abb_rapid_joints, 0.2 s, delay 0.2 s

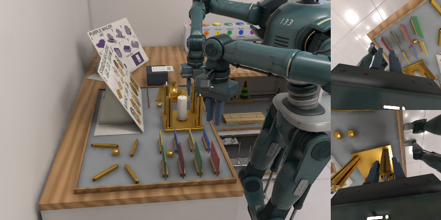R joints 101 35 -115 116 -90 69 -11, 385 -119 121, 0 0 -100, -100 1 0, 32. L joints 106 66 -102 115 -83 90 -88, 403 292 224, 0 0 -100, 69 -73 -1, 18. Torso joints 487. Base. Camera 613 1070 665, -8 -88 -46, -100 9 -1
T_ROB_R: MoveAbsJ [100.8,34.9,-114.8,115.8,-89.9,69.4,-10.7], vmax, fine, tool0;
T_ROB_R: g_MoveTo 31.7;
T_ROB_L: MoveAbsJ [106.1,65.7,-101.6,115.0,-82.7,90.4,-87.9], vmax, fine, tool0;
T_ROB_L: g_MoveTo 17.8;
Set_torso [487.3];
Set_base [0.0,0.0,0.0];

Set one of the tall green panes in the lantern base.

T_ROB_R: MoveAbsJ [106.7,36.7,-110.3,117.0,-82.5,74.9,-12.7], vmax, fine, tool0;
T_ROB_L: MoveAbsJ [99.2,56.2,-108.0,110.5,-89.0,78.5,-42.8], vmax, fine, tool0;
Set_torso [485.3];
Set_base [-0.1,0.1,0.0];
